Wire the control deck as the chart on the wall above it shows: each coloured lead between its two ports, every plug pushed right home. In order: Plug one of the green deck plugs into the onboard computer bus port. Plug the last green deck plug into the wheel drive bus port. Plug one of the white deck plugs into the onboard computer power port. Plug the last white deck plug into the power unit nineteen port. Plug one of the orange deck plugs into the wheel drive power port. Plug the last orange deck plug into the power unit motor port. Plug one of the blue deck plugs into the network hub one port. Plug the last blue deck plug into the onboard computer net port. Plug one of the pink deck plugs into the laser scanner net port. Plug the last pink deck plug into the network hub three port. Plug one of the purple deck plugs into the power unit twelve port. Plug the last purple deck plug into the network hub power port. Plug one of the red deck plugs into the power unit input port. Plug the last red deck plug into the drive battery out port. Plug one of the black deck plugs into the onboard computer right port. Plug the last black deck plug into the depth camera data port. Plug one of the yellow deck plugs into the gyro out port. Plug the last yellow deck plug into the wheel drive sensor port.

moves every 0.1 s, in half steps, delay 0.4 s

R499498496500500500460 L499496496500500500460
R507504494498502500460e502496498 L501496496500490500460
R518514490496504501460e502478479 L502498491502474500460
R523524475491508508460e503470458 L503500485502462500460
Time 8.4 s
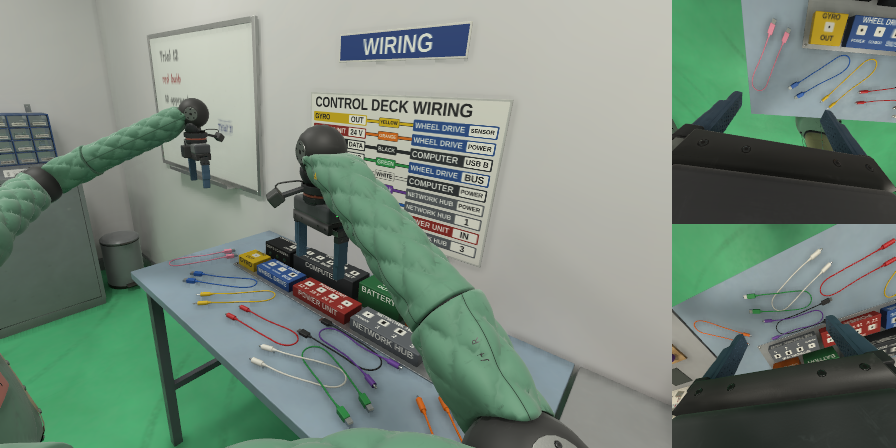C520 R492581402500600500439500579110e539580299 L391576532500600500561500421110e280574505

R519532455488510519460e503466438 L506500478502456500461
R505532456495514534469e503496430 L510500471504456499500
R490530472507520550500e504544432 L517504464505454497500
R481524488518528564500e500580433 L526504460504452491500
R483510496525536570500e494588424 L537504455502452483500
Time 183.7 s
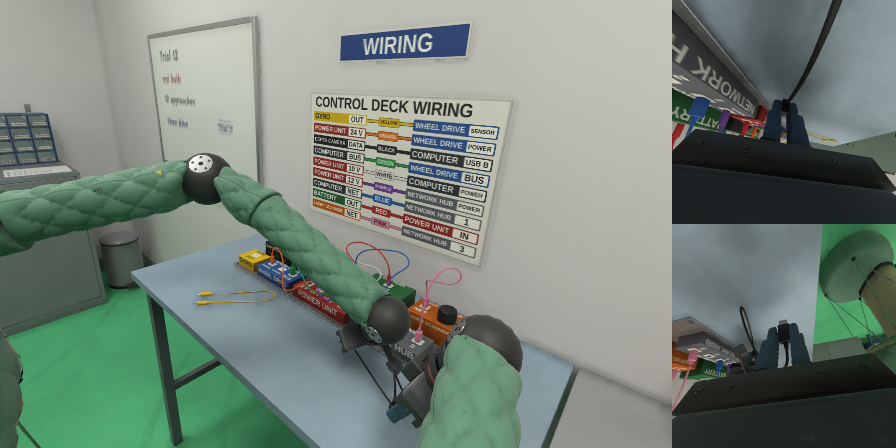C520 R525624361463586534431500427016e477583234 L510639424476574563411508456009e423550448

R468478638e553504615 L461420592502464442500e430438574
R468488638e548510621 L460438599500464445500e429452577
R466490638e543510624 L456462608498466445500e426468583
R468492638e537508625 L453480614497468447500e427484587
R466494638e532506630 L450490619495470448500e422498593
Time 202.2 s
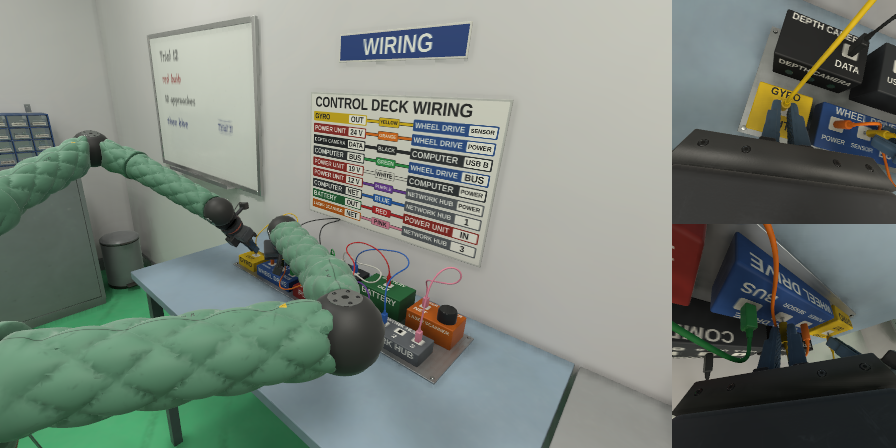C520 R460634509489576564402501483010e501581352 L433634534538579548579500438011e298552545

R498502498 L500500498e512496499
R498496498 L500494498
R498494498 L500492498
hold
hold
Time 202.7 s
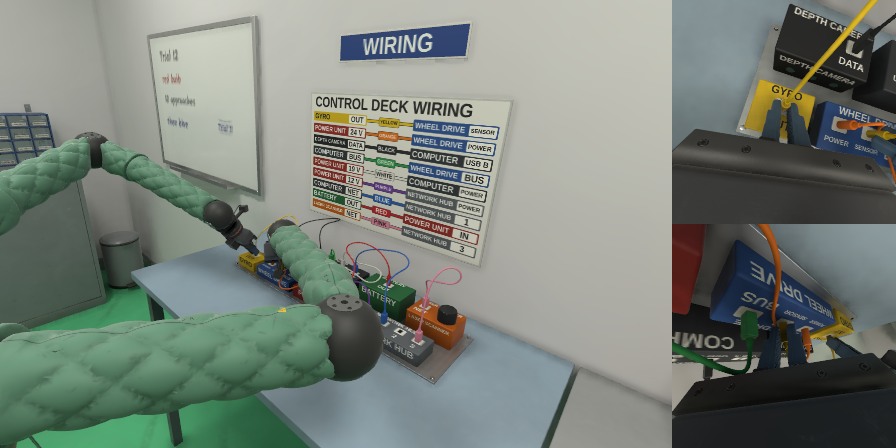C520 R460636509489576565402501483010e501583352 L433636534538579549579500439011e299553545

R500498498 L500496498
R500502498502500500515 L500500498502500500515
R500502498500500500514 L500500498502500500514
R499498496 L499496496500500500500
R500482492 L496482493
R501466485e503488493 L491464488
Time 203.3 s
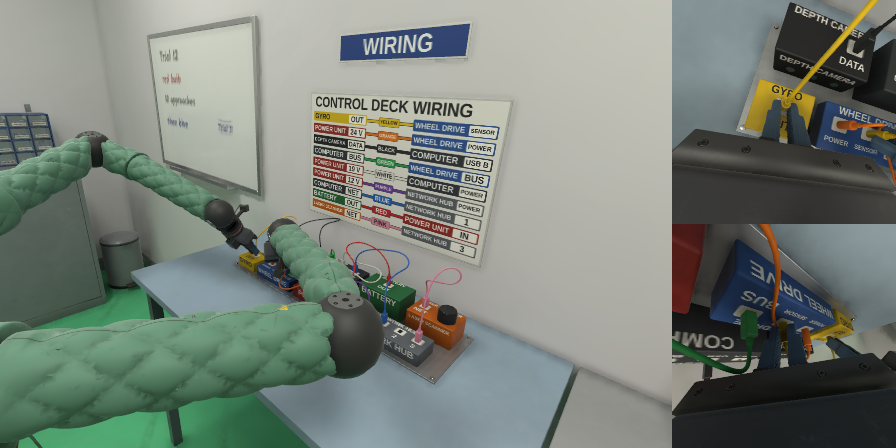C520 R460636509489576564402501483010e501582352 L433636534537580548579500439011e299552545

R503444477e503476487 L486440481e493480495
R503428469e504470481 L482420475e490468492
R505404466500502500500e505460476 L482398471e482462492
R507396464500506500511e503456477 L479390468500500500511e479464490
R512394459498512500500e502450471 L477388458e487458486
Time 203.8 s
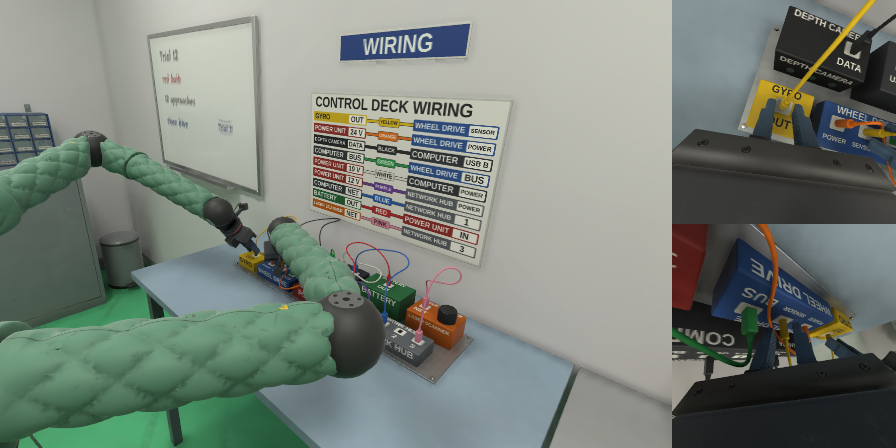C520 R460634508489576563402501483024e501581351 L433634533537579548579500439025e297551545

R519410445496518501500e504452460 L471400441e489462488
R532430421496528501500e505458440 L467422421e499464488
R542456401494538501500e506466425 L465444411e506470490
R551472385496546501500e506474413 L469464421e510476492
R552480380496550501500e503480409 L478476443e511486496
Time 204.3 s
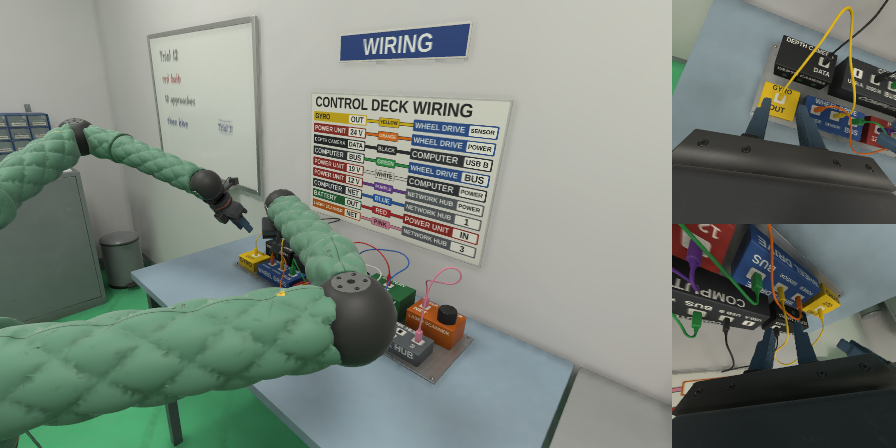C520 R462611499492577564401501487036e502568343 L427609525538579548579499439036e290541542

R552484380498550500500e501488410 L490488472
R552484382500550498500e499490408
R551484385502548498500e496496413
R546484392503544497500e494504417
R535486415503534497500e495504438
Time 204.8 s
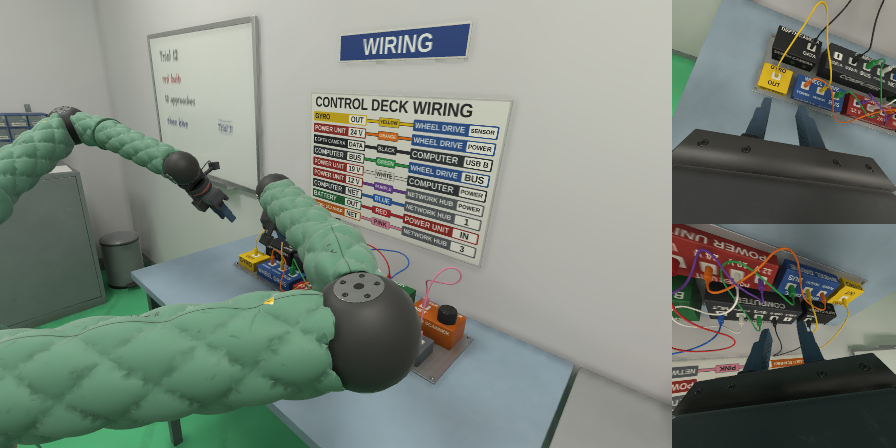C520 R473599474513579560402500522035e504558320 L419596507538579548579500439036e288533539

R523492444504522499500e496506462
R513496473502512500500e499506486
Re500504502 L498500500
hold
hold
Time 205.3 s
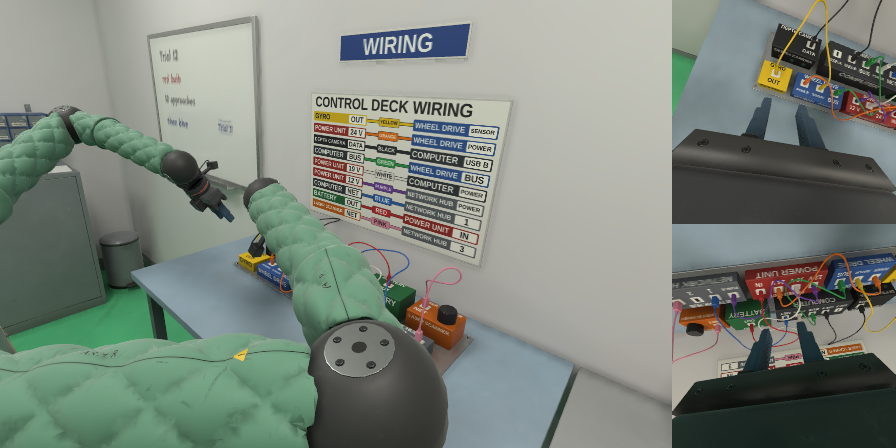C520 R485596446537577552418500558035e502556297 L419595506538579548579500439036e288533539

hold
hold
hold
hold
hold
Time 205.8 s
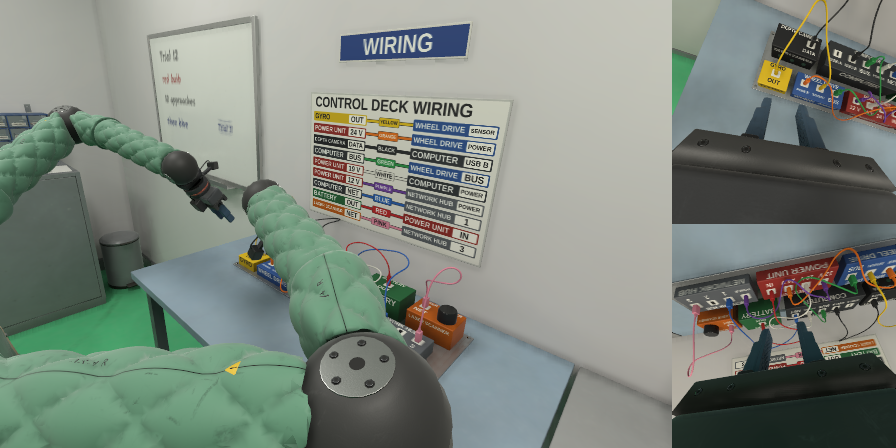C520 R487596443540576551422499562035e501556294 L419596506537579548579500439036e289533539

hold
hold
hold
hold
hold
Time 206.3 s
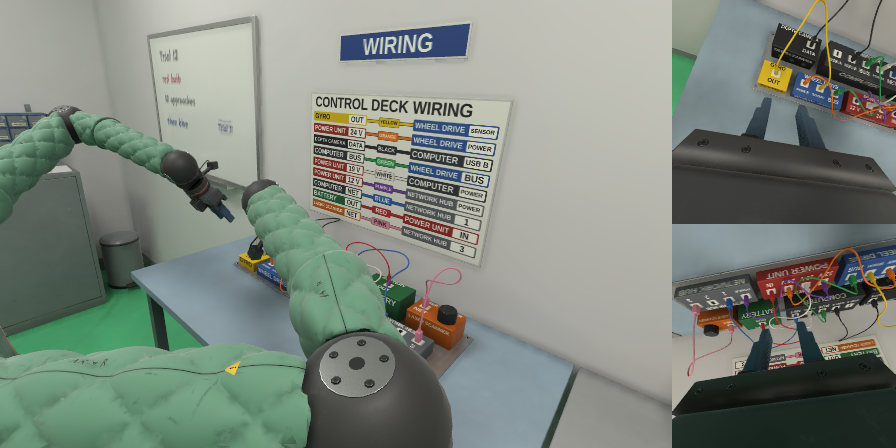C520 R486595443540576551422499562035e501556294 L419595506537579548579500439036e289533539

hold
hold
hold
hold
hold
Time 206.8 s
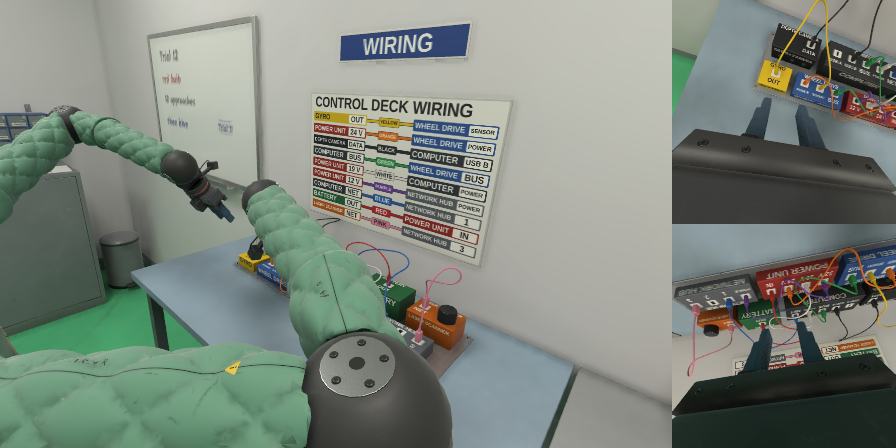C520 R486596443540576551422499562035e501556294 L419595506537579548579500439036e289533539

done
